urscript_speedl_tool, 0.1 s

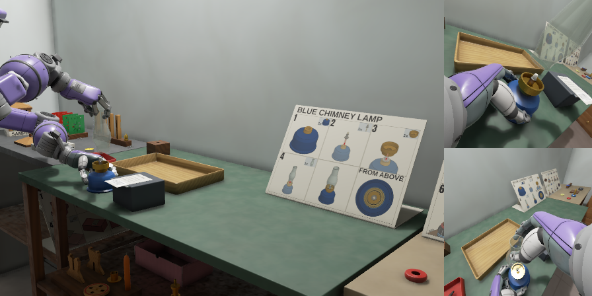R -382 234 1494, 16 80 58, 97 0 -26, 29, tips 15 24 124, 24 68 126, 7 69 125, -10 42 56. L -391 450 1511, 49 54 -68, -81 -1 -58, 79, tips 15 -1 125, 23 -95 126, 6 -96 125, -10 -43 56. Base. Camera 482, 0 22 97, 100 0 0

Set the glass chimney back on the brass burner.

speedl(in_tool([-0.054, -0.015, 0.023, -0.06, 0.05, 0.03]), a=5) # right
rq_move(215) # right
set_thumb([0.000, 0.000, 0.000]) # right
set_index([0.000, 0.000, 0.000]) # right
set_middle([0.000, 0.000, 0.000]) # right
set_ring([0.000, 0.000, 0.000]) # right
speedl(in_tool([0.000, 0.000, 0.000, 0.00, 0.00, 0.00]), a=5) # left
rq_move(83) # left
set_thumb([0.002, 0.009, 0.000]) # left
set_index([0.010, -0.007, 0.000]) # left
set_middle([0.000, 0.000, 0.000]) # left
set_ring([0.000, 0.000, 0.000]) # left
set_base([0.000, 0.000, 0.00])
